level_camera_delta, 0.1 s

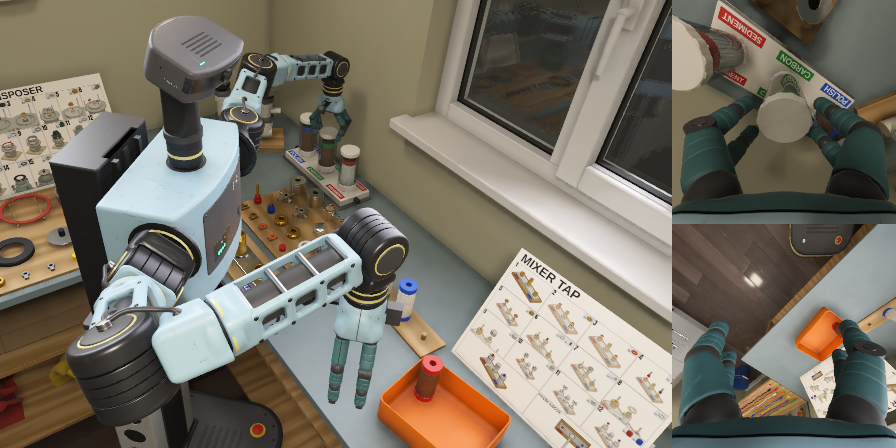R 78 659 511, 0 100 0, 17 0 98, 112, tips 19 -66 131, 19 66 131, -19 66 131, -19 -66 131. L 49 887 1560, 0 100 0, -92 0 38, 60, tips 18 38 131, 19 -38 131, -19 -38 131, -19 38 131. Base. Camera 1061, 5 63 78, 100 -8 0

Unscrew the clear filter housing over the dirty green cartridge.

R500500500 L500500500500572500501t500501500i500500500m500499500r500500500 B500500500
